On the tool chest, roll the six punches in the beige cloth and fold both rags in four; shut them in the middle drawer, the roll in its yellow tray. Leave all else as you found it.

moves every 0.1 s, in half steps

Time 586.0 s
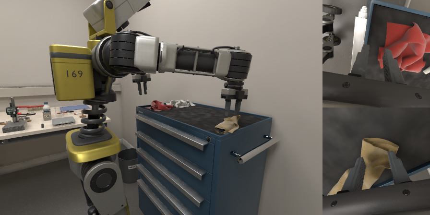C511 R584547428498600499597502523041e551493365 L469530504507600506582491556025e396483521

R503496497499536499500
R503496500500534500500
R503494500501534499500
R503494500501536499500
R504494499499536499500
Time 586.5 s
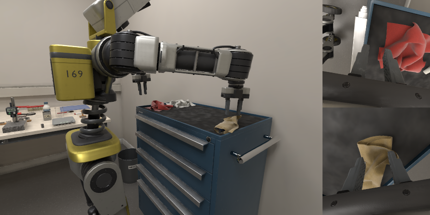C511 R585545428499600500599501490041e552493364 L469530504507600506582491556025e396483521

R503496497499536499500
R501496499501536499500
R501496499501536499500
R503496497500534500500
R504494499500532500500
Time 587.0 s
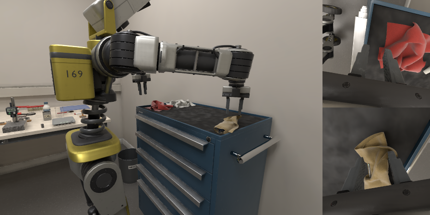C511 R585544427499600500590501457041e552492364 L469530504507600506582491556025e396483521

R503496500500520500500
R500498500499508499500
hold
hold
hold
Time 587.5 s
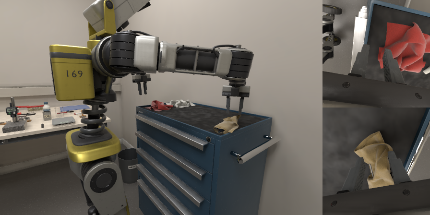C511 R586544427500600500586500449041e552492364 L469530504507600506582491556025e396483521

R500500500500498500539
hold
hold
hold
R500502500
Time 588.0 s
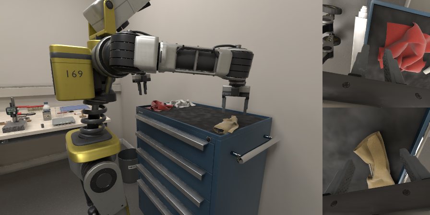C511 R586544427500600500586500449080e552492364 L469530504507600506582491556025e396483521

R499504501500490500500
R496506504500478500500
R496508507500472500500
R497508506500472500500
R497508506500472500500
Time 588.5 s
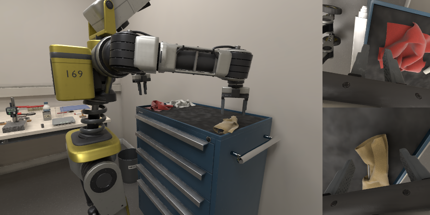C511 R585545428500600500595500468080e552493365 L469530504507600506582491556025e396483521

R497510506501474501500
R497516503500484500500
R500522500
R500526500
R500526500
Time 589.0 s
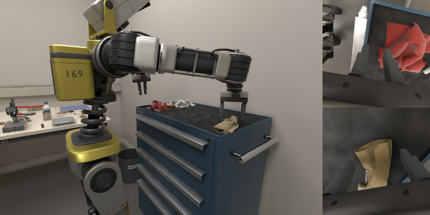C511 R585551429500600500598500478080e551495365 L469530504507600506582491556025e396483521

R500526500
R501524499
R501516499
hold
hold
hold
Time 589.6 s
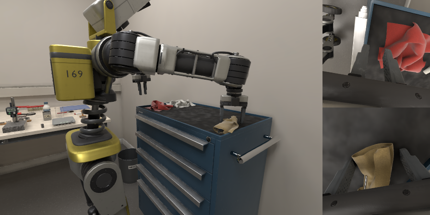C511 R585555429500600500598500478080e551497365 L469530504507600506582491556025e396483521

R500498500501500501496
hold
R500500500500500500496
R500500500500500500496
R500500500500500500496
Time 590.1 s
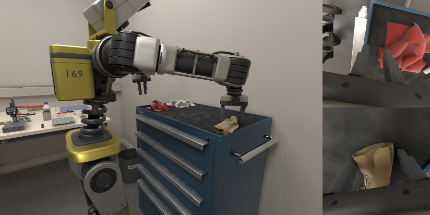C511 R585555429500600500598500478070e551497365 L469530504507600506582491556025e396483521

R500500500500500500496
R500500500500500500496
R500500500500500500496
R500500500500500500496
R500500500500500500496
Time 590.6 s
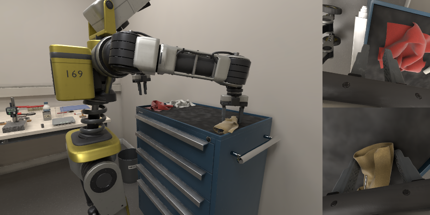C511 R585555429500600500598500478060e551497365 L469530504507600506582491556025e396483521

R500500500500500500496
R500500500500500500496
R500500500500500500496
R500500500500500500496
R500500500500500500496
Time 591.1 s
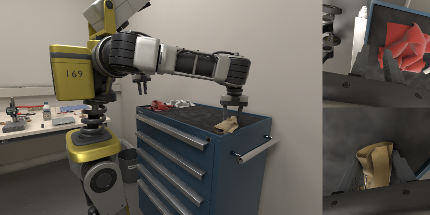C511 R585555429500600500598500478050e551497365 L469530504507600506582491556025e396483521

R500500500500500500496
R500500500500500500496
R500500500500500500496
R500500500500500500496
R500500500500500500496
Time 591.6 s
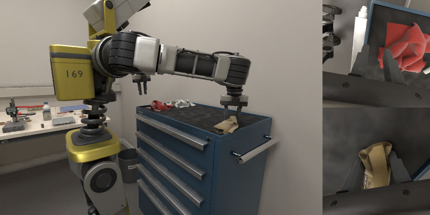C511 R585555429500600500598500478040e551497365 L469530504507600506582491556025e396483521

R500500500500500500496
R500500500500500500496
R500500500500500500496
R500500500500500500496
R500500500500500500496
